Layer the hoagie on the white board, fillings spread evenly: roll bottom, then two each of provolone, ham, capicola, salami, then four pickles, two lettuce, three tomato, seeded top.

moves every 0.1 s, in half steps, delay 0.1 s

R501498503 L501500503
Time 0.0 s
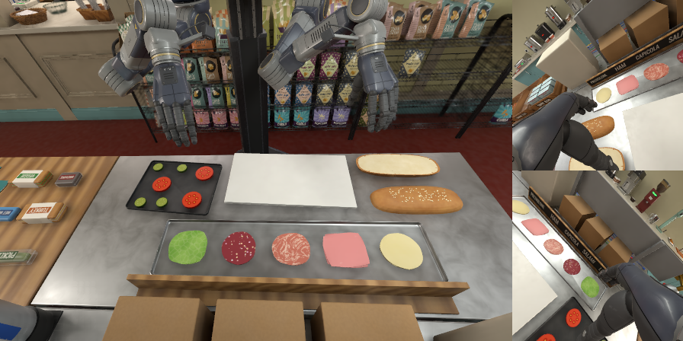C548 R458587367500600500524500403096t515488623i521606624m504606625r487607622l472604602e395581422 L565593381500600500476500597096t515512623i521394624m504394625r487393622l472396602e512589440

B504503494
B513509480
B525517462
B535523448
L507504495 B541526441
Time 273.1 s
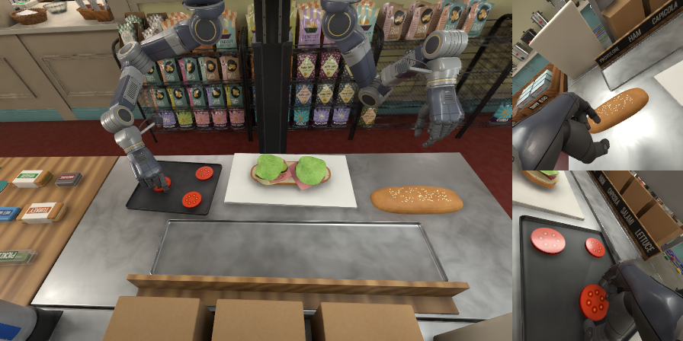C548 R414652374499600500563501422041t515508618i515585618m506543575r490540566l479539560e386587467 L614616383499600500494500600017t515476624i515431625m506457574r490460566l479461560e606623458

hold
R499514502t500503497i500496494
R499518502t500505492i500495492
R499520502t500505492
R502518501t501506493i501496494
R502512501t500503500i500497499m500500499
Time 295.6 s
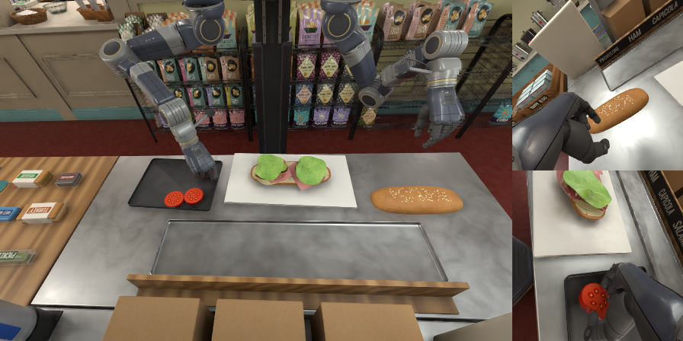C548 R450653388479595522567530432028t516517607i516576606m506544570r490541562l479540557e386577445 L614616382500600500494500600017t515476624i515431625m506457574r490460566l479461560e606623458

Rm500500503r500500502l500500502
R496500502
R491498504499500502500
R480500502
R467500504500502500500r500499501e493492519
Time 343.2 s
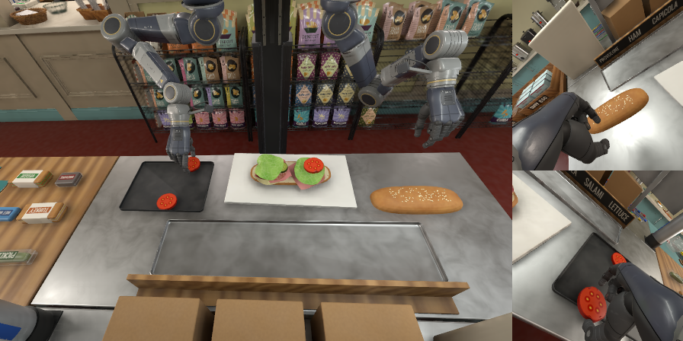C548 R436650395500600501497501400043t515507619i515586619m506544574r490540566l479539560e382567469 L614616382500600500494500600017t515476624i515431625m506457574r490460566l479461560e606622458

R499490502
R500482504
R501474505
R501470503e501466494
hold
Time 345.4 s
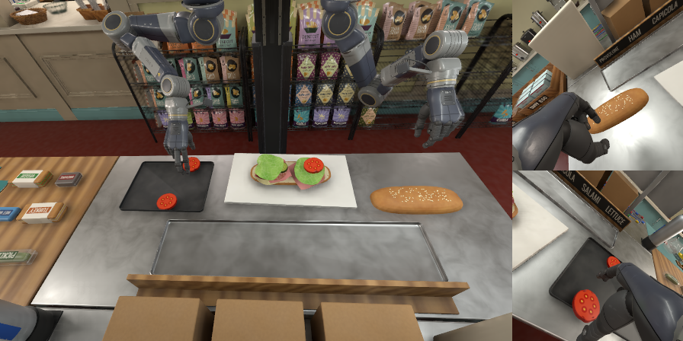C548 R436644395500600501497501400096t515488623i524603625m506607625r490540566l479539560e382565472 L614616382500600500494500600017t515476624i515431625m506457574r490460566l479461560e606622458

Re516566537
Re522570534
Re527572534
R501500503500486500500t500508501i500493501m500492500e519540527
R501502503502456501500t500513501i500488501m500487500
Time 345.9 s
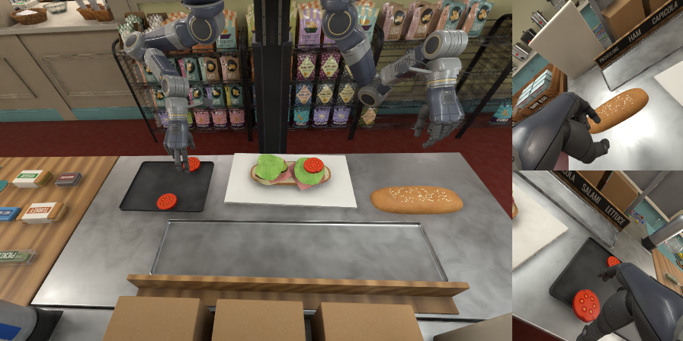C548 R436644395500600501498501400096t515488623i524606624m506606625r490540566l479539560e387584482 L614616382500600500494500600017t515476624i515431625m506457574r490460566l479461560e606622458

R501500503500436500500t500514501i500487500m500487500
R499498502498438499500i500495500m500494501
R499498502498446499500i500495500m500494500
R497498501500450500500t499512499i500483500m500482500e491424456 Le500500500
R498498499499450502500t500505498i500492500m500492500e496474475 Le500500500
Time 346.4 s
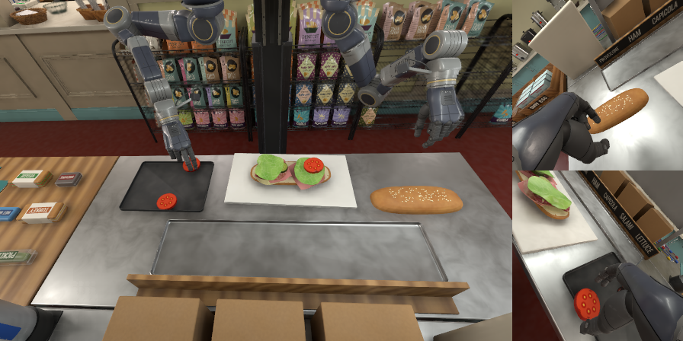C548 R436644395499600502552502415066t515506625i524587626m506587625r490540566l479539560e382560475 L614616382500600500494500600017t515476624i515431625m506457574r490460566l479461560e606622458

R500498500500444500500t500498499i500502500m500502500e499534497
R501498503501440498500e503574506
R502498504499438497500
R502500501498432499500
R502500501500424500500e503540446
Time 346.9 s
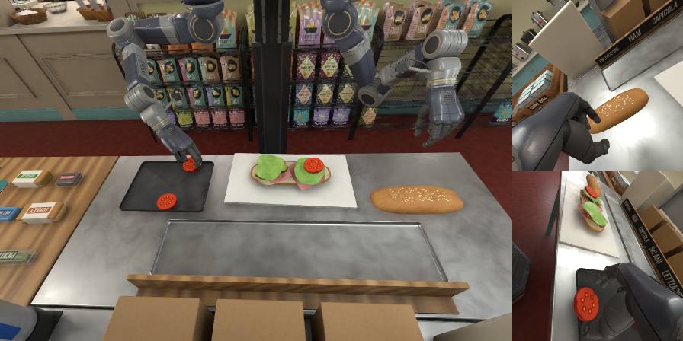C548 R435644395499600500590501456069t515505624i524589626m506589625r490540566l479539560e383572472 L613616382500600500494500600017t515476624i515431625m506457574r490460566l479461560e606622458

R501506503500440500500
R500518504498468499500
R499524506499482497500
R500526504499482497500
R501522503498488499500
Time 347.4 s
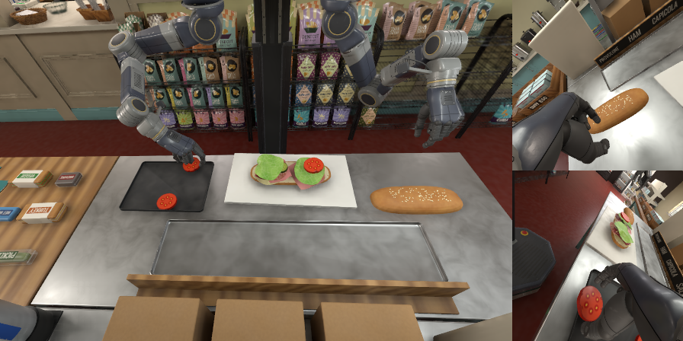C548 R435648395501600500599499488069t515505624i524589626m506589625r490540566l479539560e384578466 L614616382500600500494500600017t515476624i515431625m506457574r490460566l479461560e606622458

R501514503500496500500
R499506502
hold
hold
Rt500506500i500496500m500495500
hold
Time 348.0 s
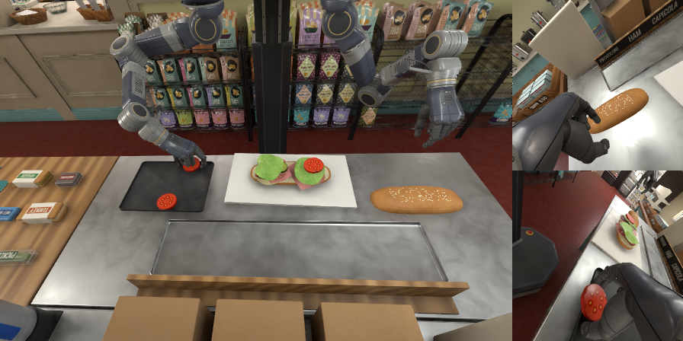C548 R436651396501600500600499492069t515505624i524589626m506589625r490540566l479539560e384581464 L614616382500600500494500600017t515476624i515431625m506457574r490460566l479461560e606622458

Ri500496500m500495500
Rt500505500i500496500m500495500
Ri500495500
Ri500499500m500499500
Rt501508500i500497500m500497500r500501498l500500498
Rt501510500i500497500m500496500r500500497l501500497
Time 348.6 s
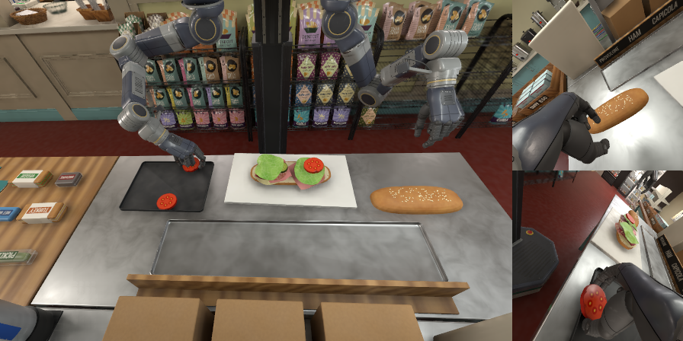C548 R435651395501600500600499491058t515510624i524583626m506583625r490540566l479539560e384581464 L614616382500600500494500600017t515476624i515431625m506457574r490460566l479461560e606622458

Rm500495499r500500497
Rt500509499i500496499r500500497l501501497
Rt500509499m500495499r500500497
Rt500510499r500500497l500500498
Rt500509499i500496500r500500497l500500498
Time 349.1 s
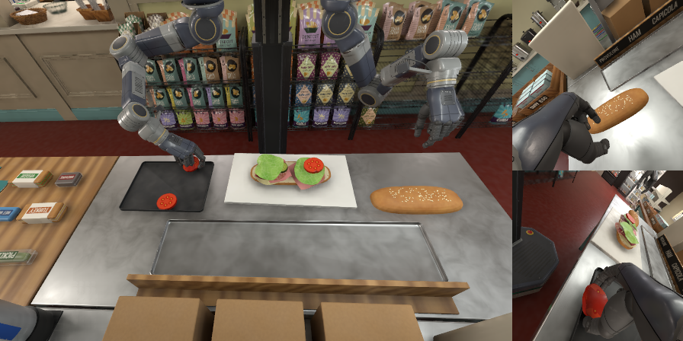C548 R435651395501600500600499491052t515513624i524580625m506581625r490540561l479540555e384581464 L614616382500600500494500600017t515476624i515431625m506457574r490460566l479461560e606622458

Rt500506500l500500498
Rt500504500i500498501r500501498
Rt500503500r499502500
Rt500502500m500497500r499501501l500500501
Rr500500503l500500502
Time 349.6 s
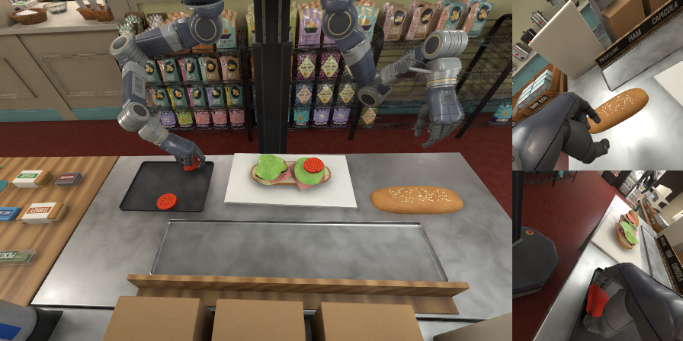C548 R436651395501600500600499491049t515515624i524579626m506580625r490541559l479540553e384581464 L614616382500600500494500600017t515476624i515431625m506457574r490460566l479461560e606622458

Rl500500503
Rt500501500r500500503l501499503
R499496502i500500499
R499490502r500500502
R500482500m500498500l500500501
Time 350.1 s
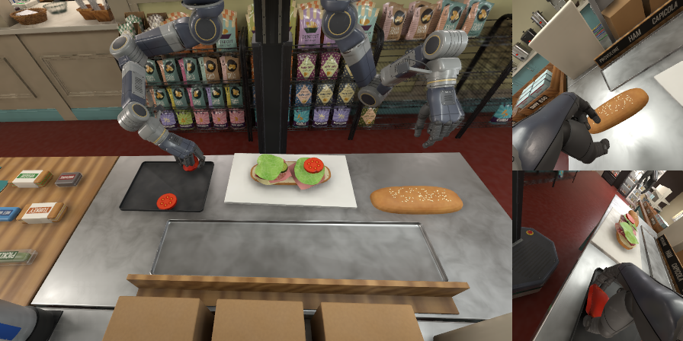C548 R435650395501600500600499491051t515514624i524579625m506580625r490541563l479539557e384580464 L614616382500600500494500600017t515476624i515431625m506457574r490460566l479461560e606622458

R501478498r500500501
R501474494r500500501l500500501e496482491
R502470489
R500470484
R499470478
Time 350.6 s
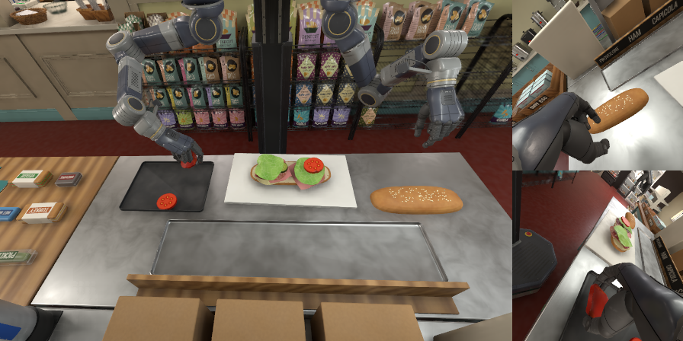C548 R436643393501600500600499491051t515513624i524579625m506580626r490541564l479539558e383577462 L614616382500600500494500600017t515476624i515431625m506457574r490460566l479461560e606622458

R500480484
R500492496
Rr500500501
hold
hold
R502486501498500499500t500508499i499497500m500495499r500500499
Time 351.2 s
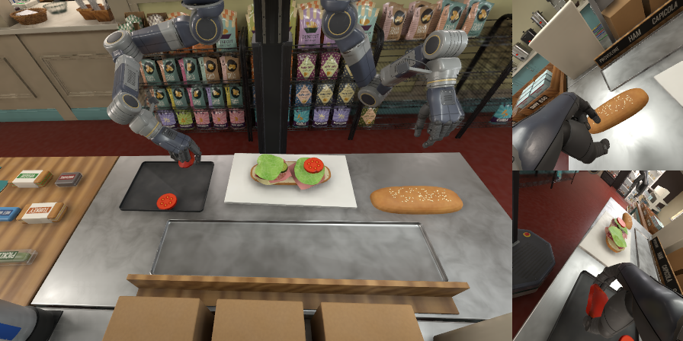C548 R435640391501600500600499491051t515513624i524579625m506580626r490541565l479539558e383576460 L614616382500600500494500600017t515476624i515431625m506457574r490460566l479461560e606622458

R503468502497500501500t500511499i499496500m500493499r500500497l500500497
R511450502495502501500l501500497e495470504
R523436500495502501500t500507499m500496499r500500497e495466501
R555448497495502501500t500504500m500496499r500500497l501501498e497472485
R587472493493502500500t500502500l500501498e502480460
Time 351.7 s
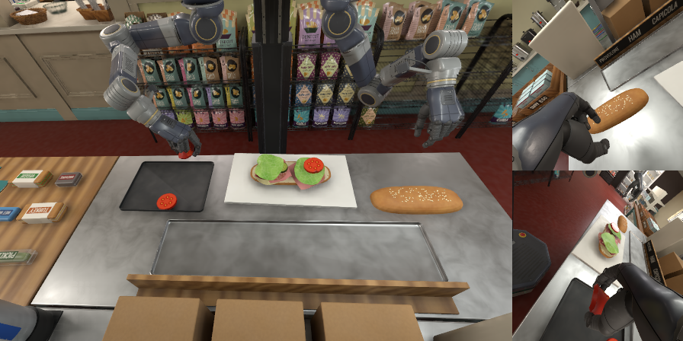C548 R439629390500600496600500490042t516520624i523576625m506577625r490541562l479539555e382570461 L614616382500600500494500600017t515476624i515431625m506457574r490460566l479461560e606622458

R603488490493502500500t500501500m500497500r499501499l500501499
R608496489493504500500t500501500r499500501l500500501
R608498489493504500500r500500502l500500502e520488421
R606500492493502500500t499501500r500500502l500499502e526482416
R606500492493502500500i501501501m500498500r500500502l500499502e534478409
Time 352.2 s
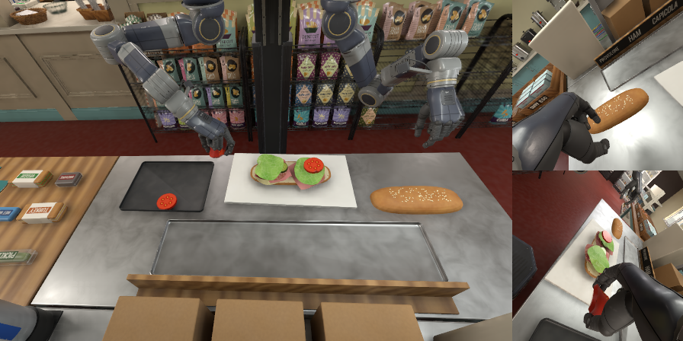C548 R468626386499599490599500488044t516517624i523575625m506577626r490541562l479540555e385566445 L614616382500600500494500600017t515476624i515431625m506457574r490460566l479461560e606622458

R609500491493504500500e547480402
R608498489493504500500r500500502l501500502e554480402
R607498490494502499500t500502500m500497499e567480405
R607500490493502500500
R605500489493504500500
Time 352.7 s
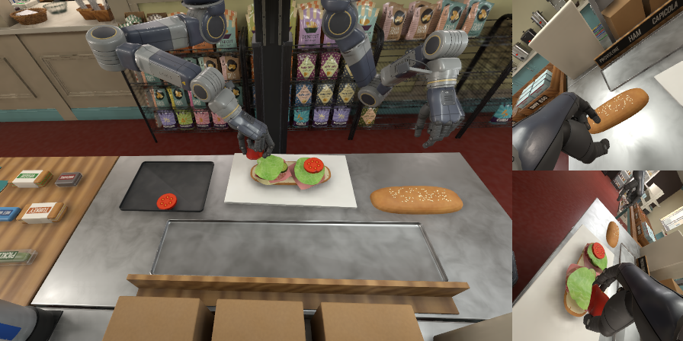C548 R497626383497599484599500486046t515516625i524577626m506578626r490541564l479539558e399560419 L614616382500600500494500600017t515476624i515431625m506457574r490460566l479461560e605622458

R597512492493504500500
R589526494494504499500e581520440
R562540497496502500500r500499501
R533546498
R512538500
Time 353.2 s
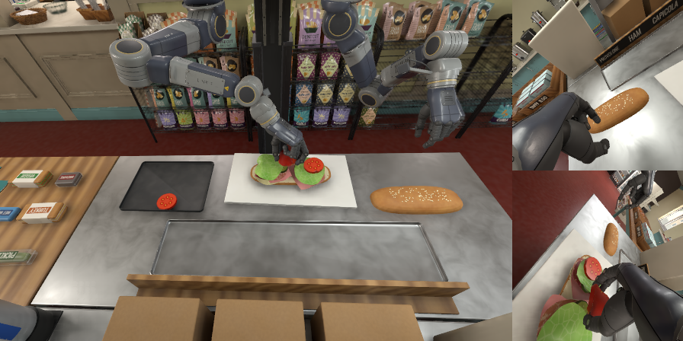C548 R520633381496598480599501483047t515515625i524577626m506578626r490540565l479539558e420563401 L614617382499600500494500600017t515476624i515431625m506457574r490460566l479461560e606622458

R499524502
R496512502
hold
hold
Rl500500501
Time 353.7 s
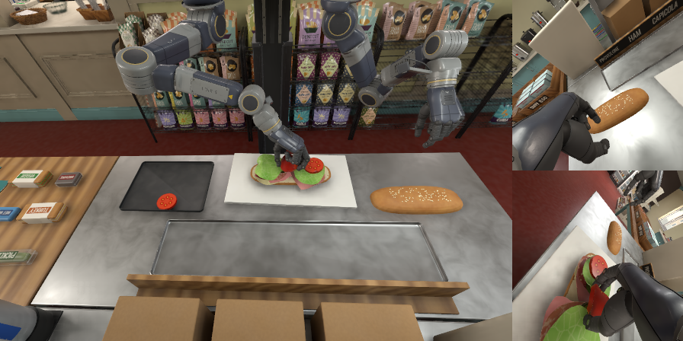C548 R521638381496598479599500483047t515515625i524577626m506578626r490540565l479539558e422568400 L614616382499600500494500600017t515476624i515431625m506457574r490460566l479461560e606622458

hold
hold
hold
R497498501
hold
hold
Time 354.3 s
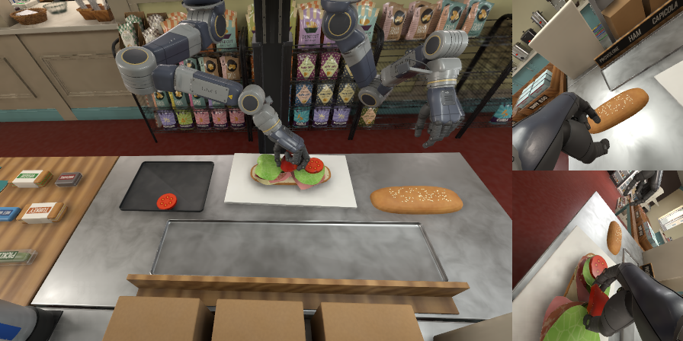C548 R521638381496598480599500483047t515515625i524577626m506578626r490540565l479539559e422568400 L614616382499600500494500600017t515476624i515431625m506457574r490460566l479461560e606622458

hold
Rt500502500i500501500m500498500
R499502502t500498500i500505500m500503500
Rt500492500i500509500m500508500
Rt499491499i500510499m500509499r500500501
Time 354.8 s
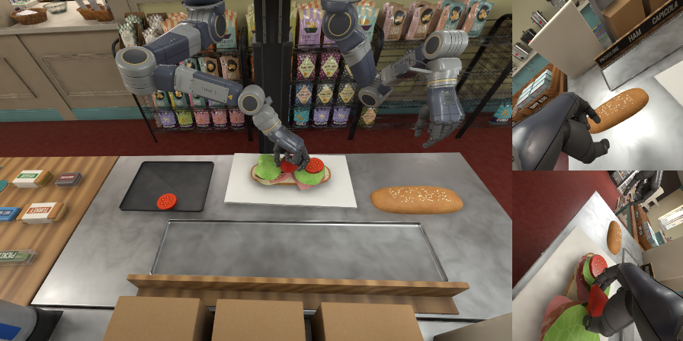C548 R521638380496598479599500483052t516513625i524579626m507581626r490540565l479539559e422568400 L614616382499600500494500600017t515476624i515431625m506457574r490460566l479461560e606622458

Rt499493499i499509499m500507499
Rt500496500m500504500
R499496502t500499500i500504500m500501500
R499492502i500501500
R498484503i500499500
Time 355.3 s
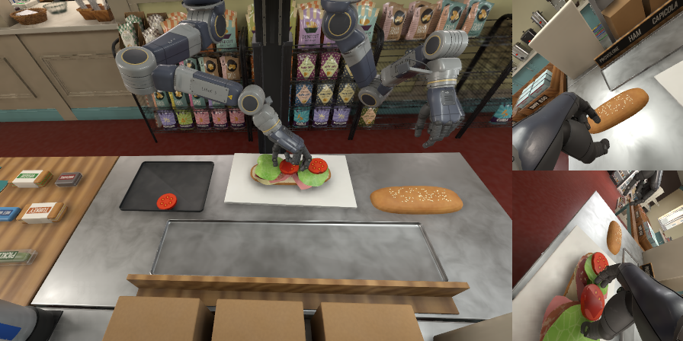C548 R521638380496598480599500483070t515505624i524590625m507589625r490540566l479539559e422568400 L614616382499600500494500600017t515476624i515431625m506457574r490460566l479461560e606622458

R498478503
R497468501e496474500
R499460502e496468500
R499452502e497472501
R499452502e494474503
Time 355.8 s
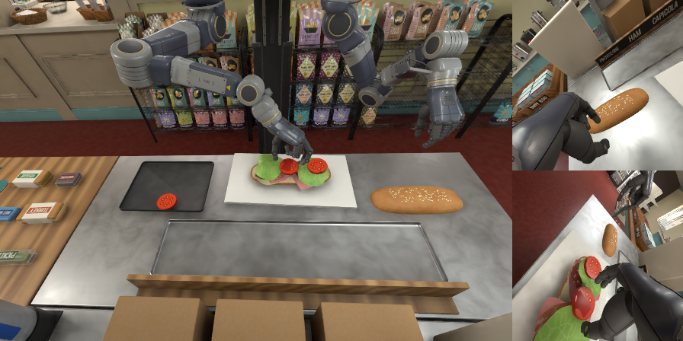C548 R521629380496598479599500483069t515505624i523589625m507589625r490540566l479539559e421561400 L614616382499600500494500600017t515476624i515431625m506457574r490460566l479461560e606622458

R498470503e495482501
R500488504e497494501
R499498502e503498499
hold
hold
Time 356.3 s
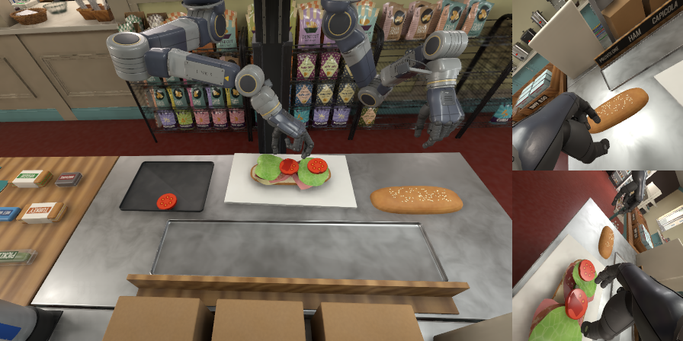C548 R521625380496598480599501483069t515505624i523589625m507589625r490540566l479539559e421559401 L614617382499600500494500600017t515476624i515431625m506457574r490460566l479461560e606622458

hold
Rt500498501i499502501m499494499
Rt500493501i497508501m498478491
Rt500487500i494511500m499459469
Rt501486498i494511498m500465458
Rt500490498i495509498m502479461
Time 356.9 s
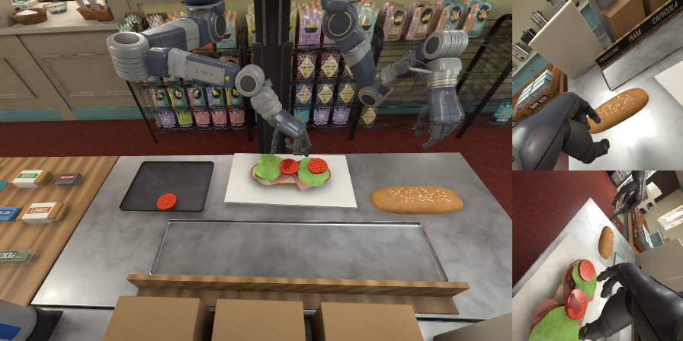C548 R521625380496598479599501483067t515493624i518600625m505549596r490540566l479539559e421559401 L614616382499600500494500600017t515476624i515431625m506457574r490460566l479461560e606622458

Rm501494479
Rm501499492
Rm500500497
R496498502500502500500t500504501i499491502
R482498499501510498500t500511502i499489502
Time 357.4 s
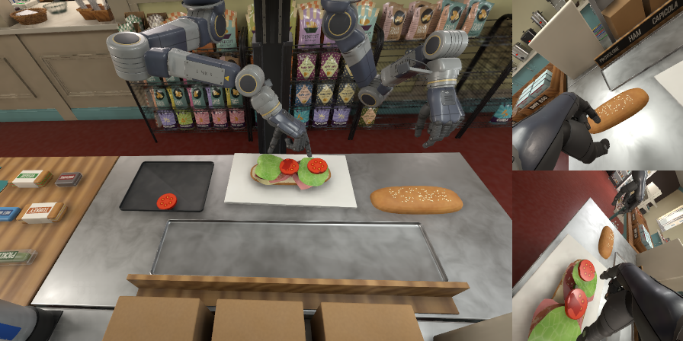C548 R521625381496598480599501483070t515489623i515604624m506544574r490540566l479539559e421559401 L614616382499600500494500600017t515476624i515431625m506457574r490460566l479461560e606622458

R464498495504518498500t501512501i500485499
R444500493505528499500t500512499i500488494
R431500492507534500500t500510494i500494497e454492531
R421498489507534500500t500507497i500497499
R415498488507534500500t500510502i501488497m500500498r500501498l500500499
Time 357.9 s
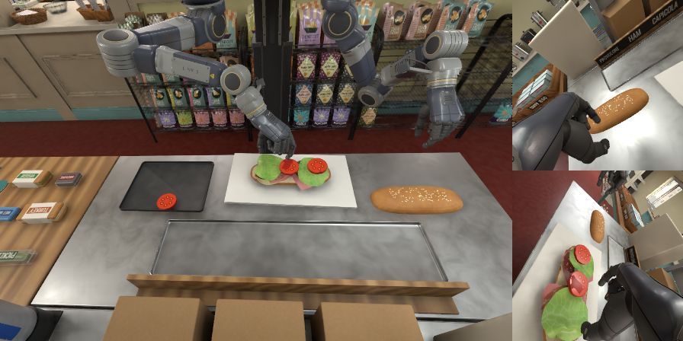C548 R508625379493599486592501461044t515506622i515587622m506544574r490540566l479539559e412558406 L614616382499600500494500600017t515476624i515431625m506457574r490460566l479461560e606622458

R411500490509536501500t500499501i500499497m500499500r500501500l500500501
R412498488509536501500t500502498i500501502e452490551
R412498488507536500500t500509496i500497503m500500499r500500499l500500499e456484553
R410500487507536500500t500499495i500502498m500501500r500499500l500499500
R410500487507536500500t500501502i500496497m500500499r500500499l500500499
